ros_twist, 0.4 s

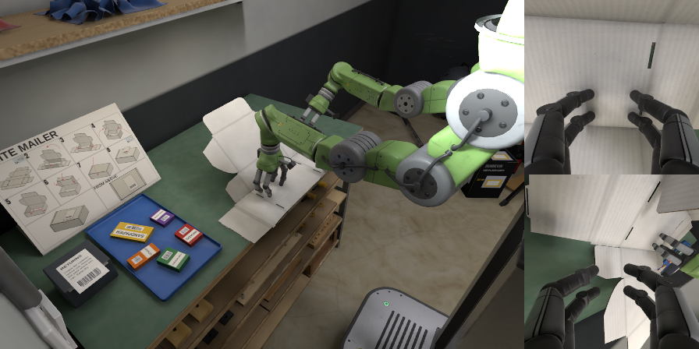R 642 -189 86, 26 65 -72, -44 74 51, 35, tips 18 -25 146, 18 25 147, -18 26 147, -18 -26 146. L 589 76 18, 1 0 -100, 0 100 0, 50, tips 18 33 147, 18 -33 147, -18 -33 147, -18 33 147. Base. Camera 92 735 727, 49 -61 -62, -79 -61 -4

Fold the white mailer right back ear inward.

right_twist: {linear: {x: 0.046, y: 0.069, z: -0.069}, angular: {x: -0.01, y: -0.04, z: 0.03}}
right_gripper: {position: 0.035}
right_thumb: {thumb_x: 0.000, thumb_y: 0.000, thumb_z: 0.000}
right_index: {index_x: 0.000, index_y: 0.000, index_z: 0.000}
right_middle: {middle_x: 0.000, middle_y: 0.000, middle_z: 0.000}
right_ring: {ring_x: 0.000, ring_y: 0.000, ring_z: 0.000}
left_twist: {linear: {x: 0.000, y: -0.001, z: 0.000}, angular: {x: 0.00, y: 0.00, z: 0.00}}
left_gripper: {position: 0.059}
left_thumb: {thumb_x: 0.000, thumb_y: 0.000, thumb_z: 0.000}
left_index: {index_x: 0.000, index_y: 0.000, index_z: 0.000}
left_middle: {middle_x: 0.000, middle_y: 0.000, middle_z: 0.000}
left_ring: {ring_x: 0.000, ring_y: 0.000, ring_z: 0.000}
cmd_vel: {linear: {x: 0.000, y: 0.000}, angular: {z: 0.000}}
